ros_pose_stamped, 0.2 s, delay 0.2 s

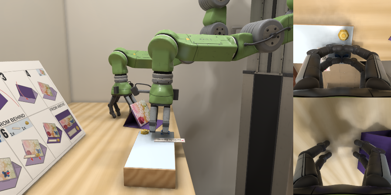R 518 -254 18, -3 4 -100, -64 77 6, 60, tips 18 -38 146, 18 38 146, -18 38 146, -18 -38 147. L 520 103 50, 5 -3 -100, -50 -87 1, 0, tips 18 8 130, 18 -5 130, -18 -10 131, -18 8 131. Base. Camera 807 667 274, -39 -90 -18, -92 40 -1
right_pose: {position: {x: 0.5178, y: -0.2542, z: 0.0179}, orientation: {x: 0.341, y: -0.940, z: -0.026, w: 0.009}}
right_gripper: {position: 0.0605}
right_thumb: {thumb_x: 0.0183, thumb_y: -0.0382, thumb_z: 0.1462}
right_index: {index_x: 0.0184, index_y: 0.0383, index_z: 0.1463}
right_middle: {middle_x: -0.0184, middle_y: 0.0383, middle_z: 0.1465}
right_ring: {ring_x: -0.0184, ring_y: -0.0380, ring_z: 0.1467}
left_pose: {position: {x: 0.5205, y: 0.1034, z: 0.0503}, orientation: {x: 0.966, y: -0.257, z: 0.026, w: 0.010}}
left_gripper: {position: 0.0000}
left_thumb: {thumb_x: 0.0184, thumb_y: 0.0077, thumb_z: 0.1303}
left_index: {index_x: 0.0184, index_y: -0.0049, index_z: 0.1302}
left_middle: {middle_x: -0.0184, middle_y: -0.0100, middle_z: 0.1308}
left_ring: {ring_x: -0.0184, ring_y: 0.0083, ring_z: 0.1311}
base: {forward: 0.0000, left: 0.0000, turn_left: 0.000}

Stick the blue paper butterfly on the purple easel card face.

right_pose: {position: {x: 0.5176, y: -0.2543, z: 0.0180}, orientation: {x: 0.341, y: -0.940, z: -0.026, w: 0.009}}
right_thumb: {thumb_x: 0.0183, thumb_y: -0.0385, thumb_z: 0.1462}
right_index: {index_x: 0.0184, index_y: 0.0387, index_z: 0.1461}
right_middle: {middle_x: -0.0184, middle_y: 0.0380, middle_z: 0.1464}
right_ring: {ring_x: -0.0184, ring_y: -0.0381, ring_z: 0.1467}
left_pose: {position: {x: 0.5141, y: 0.0846, z: 0.0709}, orientation: {x: 0.961, y: -0.269, z: 0.057, w: 0.029}}
left_thumb: {thumb_x: 0.0184, thumb_y: 0.0060, thumb_z: 0.1296}
left_index: {index_x: 0.0184, index_y: -0.0022, index_z: 0.1286}
left_middle: {middle_x: -0.0184, middle_y: -0.0067, middle_z: 0.1284}
left_ring: {ring_x: -0.0184, ring_y: 0.0041, ring_z: 0.1293}
base: {forward: 0.0000, left: 0.0001, turn_left: 0.000}
